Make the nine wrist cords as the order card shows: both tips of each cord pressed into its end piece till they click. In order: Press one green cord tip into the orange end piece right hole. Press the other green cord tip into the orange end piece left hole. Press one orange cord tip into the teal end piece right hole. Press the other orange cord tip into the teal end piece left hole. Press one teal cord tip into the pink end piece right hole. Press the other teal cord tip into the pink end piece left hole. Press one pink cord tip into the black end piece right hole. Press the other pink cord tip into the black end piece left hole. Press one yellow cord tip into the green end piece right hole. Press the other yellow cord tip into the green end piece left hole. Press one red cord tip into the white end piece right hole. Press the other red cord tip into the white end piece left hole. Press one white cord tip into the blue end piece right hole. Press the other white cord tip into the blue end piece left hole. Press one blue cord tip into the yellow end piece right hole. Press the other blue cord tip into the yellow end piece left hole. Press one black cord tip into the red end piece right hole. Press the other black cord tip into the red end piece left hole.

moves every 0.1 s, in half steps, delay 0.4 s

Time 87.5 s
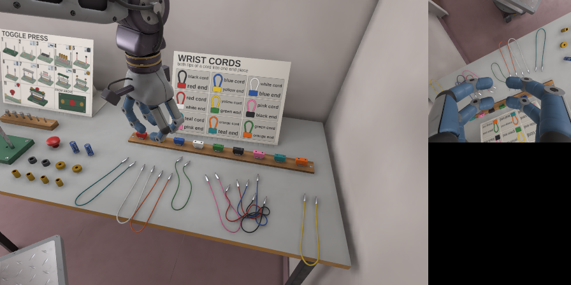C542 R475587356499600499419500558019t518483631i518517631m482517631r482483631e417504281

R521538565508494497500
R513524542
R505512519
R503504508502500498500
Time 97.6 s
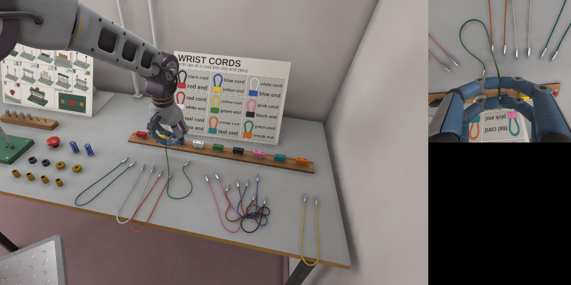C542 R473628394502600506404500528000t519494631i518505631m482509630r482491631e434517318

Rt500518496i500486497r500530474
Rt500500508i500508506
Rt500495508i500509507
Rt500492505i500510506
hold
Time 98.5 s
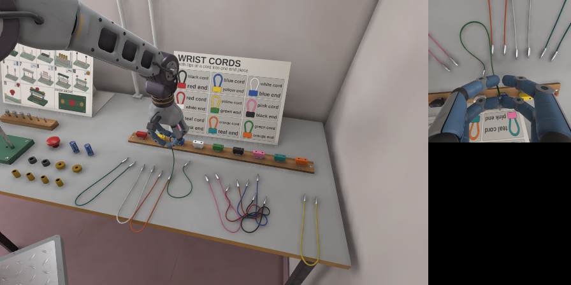C542 R473628394502600506404500528006t519491640i518514639m482509630r482491631e434517318

hold
hold
hold
hold
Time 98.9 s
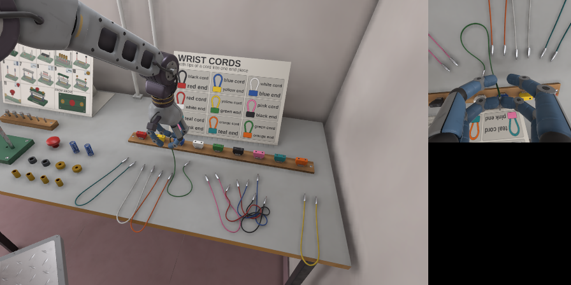C542 R473628394502600506404500528016t519489641i518521644m482509630r482491631e434517318

R507472485508512497500
R515444469517528491500
R521412446530554487500
R525400435542572485500
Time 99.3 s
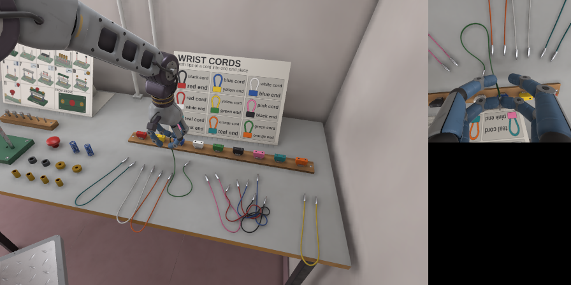C542 R473628394502600506404500528018t519489641i518523646m482509630r482491631e434517318

R524376425556582486500
R520366430565580489500
R513360447570574494500
R507368472573566498500
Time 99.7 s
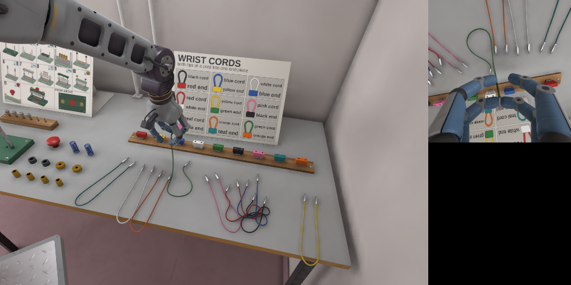C542 R476618389509598515411501545018t519489641i518523646m482509630r482491631e429511307

R505380503574558506500
R508392523573550514500
R510416533567542521500
R510438533559536526500
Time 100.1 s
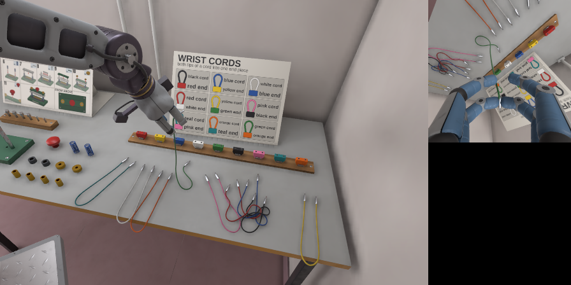C542 R480591376532583545447477581018t519489641i518523646m482509630r482491631e411503275

R510452535553532527500
R510454535554520519500
R508454535557512511500
R506462525554512519500
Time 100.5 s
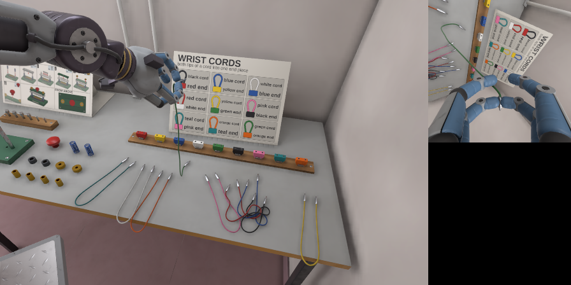C542 R482568379547559566480434572018t519489641i518523646m482509630r482491631e403503263

R505468517550514530500
R502472512547512539500
R502466510554510543500
R503460508563508546500
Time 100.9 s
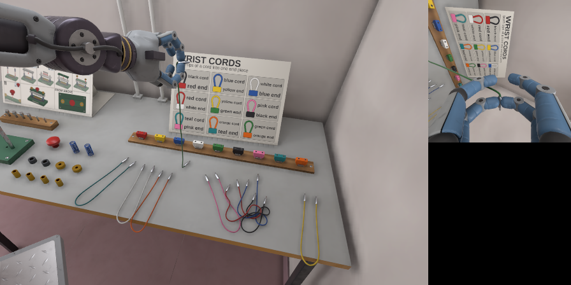C542 R484558386551538577501410544018t519489641i518523646m482509630r482491631e403503263

R510458498565508548500
R516462489565506550500
R525468480566502552500
R534480472564500552500
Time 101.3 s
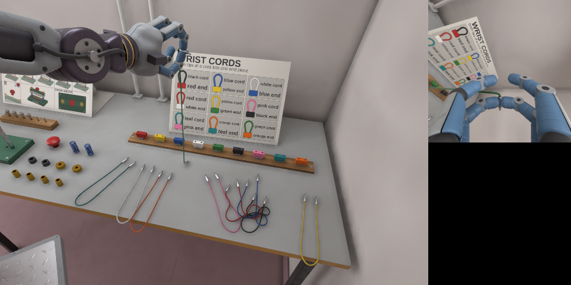C542 R485551389550522584527404509018t519489641i518523646m482509630r482491631e403503264

R544486462562498552500
R553488454560498553500
R564494446555498549500
R571500439550502542500
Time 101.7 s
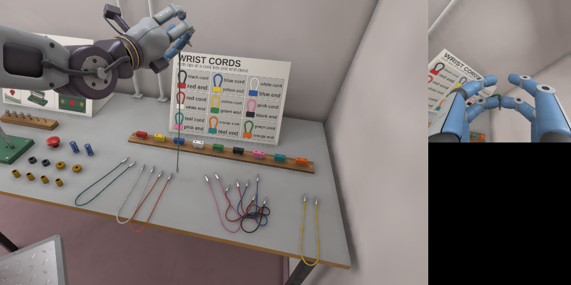C542 R488542388549500587558425467018t519489641i518523646m482509630r482491631e404503265

R582502431538508530500
R588502424523514518500
R594500419512520508500
R592500419505524503500
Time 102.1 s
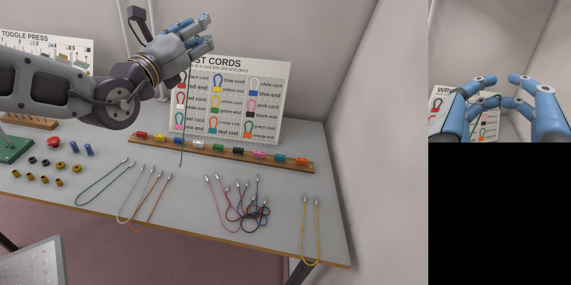C542 R498540379551483584578468446018t519489641i518523646m482509630r482491631e407503270

R587500426502524502500
R578500434500522500500
R569502441500520500500
R560500447500516498500
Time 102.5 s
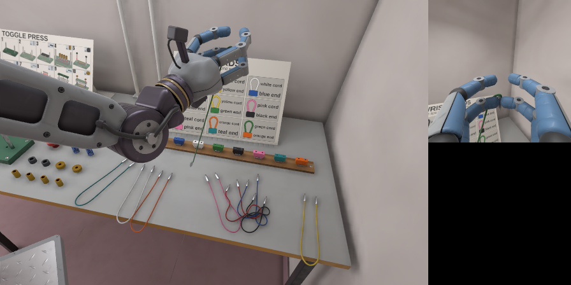C542 R515540363560475576577491437018t519489641i518523646m482509630r482491631e411503273

R551500457500514500500
R543500464500510500500
R530498473502508500500
R523500480502506500500
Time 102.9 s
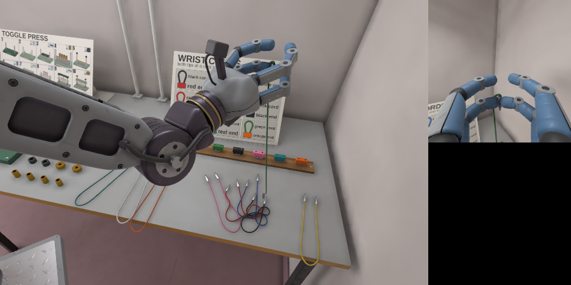C542 R532540349571475566567492426018t519489641i518523646m482509630r482491631e416503275

R510500490500504500500
hold
R500500500
hold
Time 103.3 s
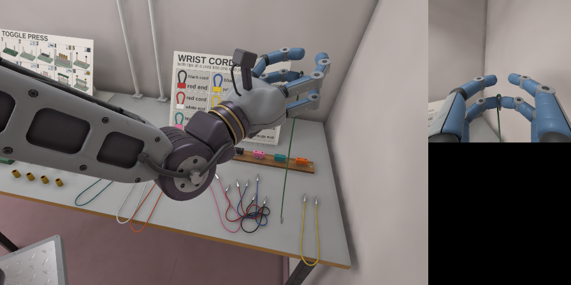C542 R541540341575475561561492421018t519489641i518523646m482509630r482491631e420504276

hold
hold
hold
R502512502498500502500
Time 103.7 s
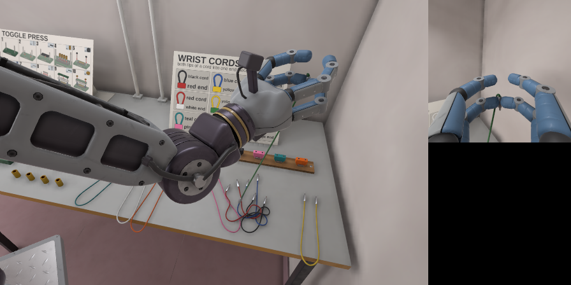C542 R543540340576475560560492420018t519489641i518523646m482509630r482491631e421504276

R507528507499500504500
R515556516498498511500
R527574528496496513500
R550576552494494511500
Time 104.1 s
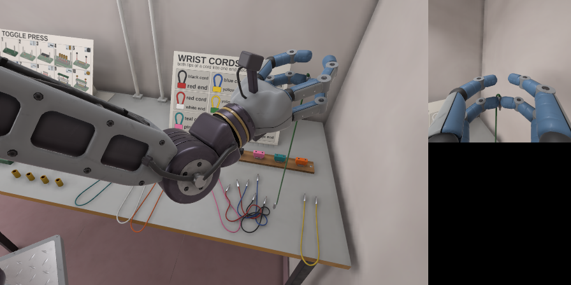C542 R543540340576475560560492420018t519489641i518523646m482509630r482491631e421504276

R571566573495492507500
R584550587498492502500
R589538592502492500500
R592528596503492495500
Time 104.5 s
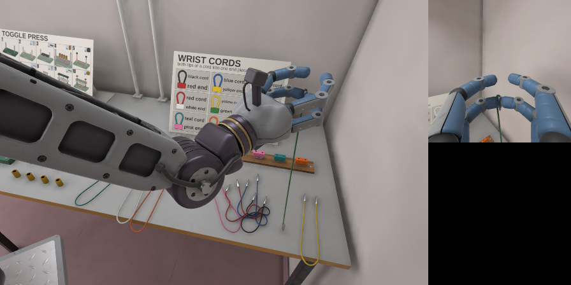C542 R546550343577480561561495421018t519489641i518523646m482509630r482491631e427505278

R594524598503492493500
R593522596504492489500
R593522596506494489500
R593524596508494486500
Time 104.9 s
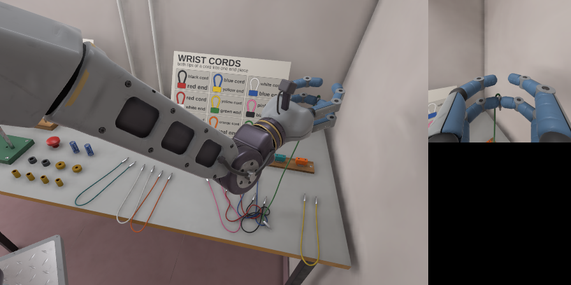C542 R561560360574483565566495425018t519489641i518523646m482509631r482492631e448512289

R589528594507494485500
R574552579
R554578556502498498500
R529606527497498507500
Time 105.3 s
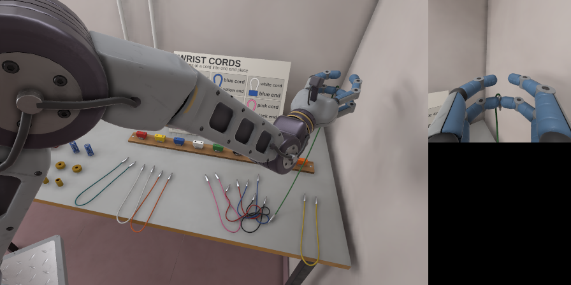C542 R580565379569477569569493428018t519489641i518523646m482509631r482492630e468526301

R510624510492500514500
R500630500491500518500
R498632500491500518500
R494636499491500518500
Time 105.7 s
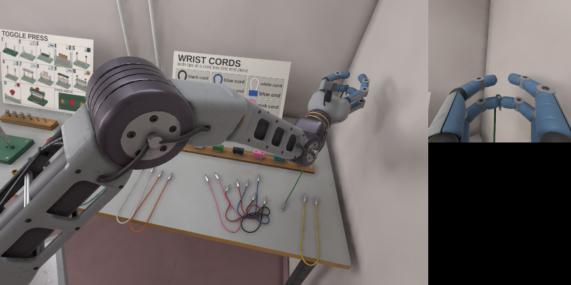C542 R595575395565471570571491430018t519489641i518523646m482509631r482492630e483545312

R485628496491500518500
R466606492489498518500
R451578488489498518500
R454546490492498514500
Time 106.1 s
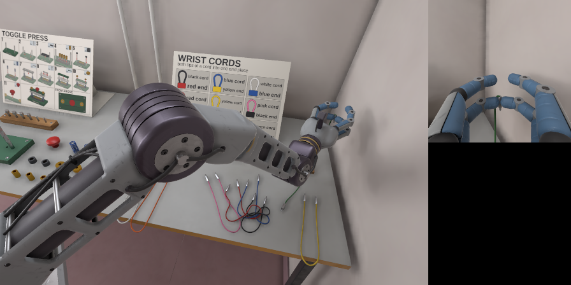C542 R597601397567482572572495431018t519489641i518523646m482509631r482492630e489555315

R468530491495498509500
R485512494497500505500
R496504499498500502500
hold
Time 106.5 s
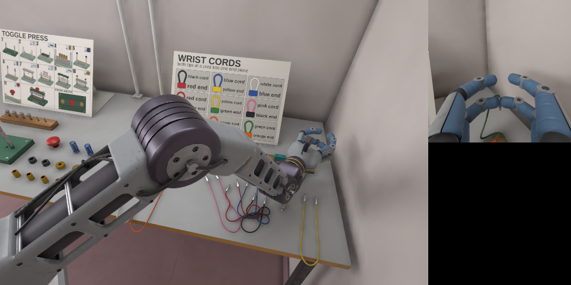C542 R591623395568495573573499432018t519489641i518523646m482509631r482492630e491559317

hold
hold
hold
hold
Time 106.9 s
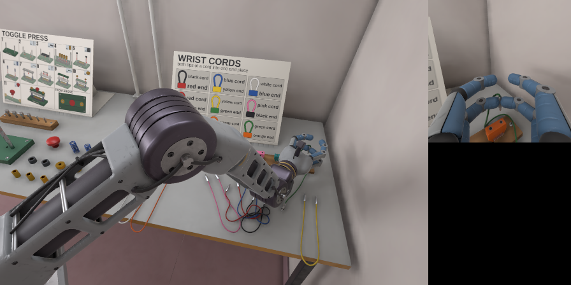C542 R586628394568500573573500432018t519489641i518523646m482509631r482492630e489557317

hold
hold
hold
R497512496
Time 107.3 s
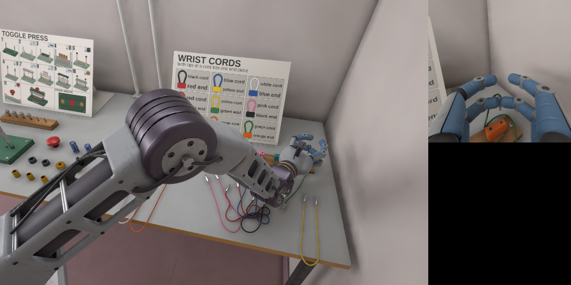C542 R586628394568500573573500432018t519489641i518523646m482509631r482492630e490557317

R497524492
R497528494
R500522498
R500520500
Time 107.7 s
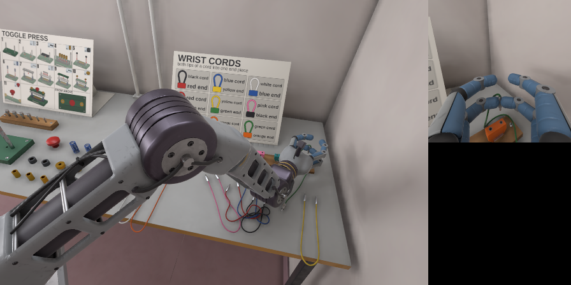C542 R586628394568500573573500432018t519489641i518523646m482509631r482492630e490557317

R500518500
R500514500
R500512500
R500512498
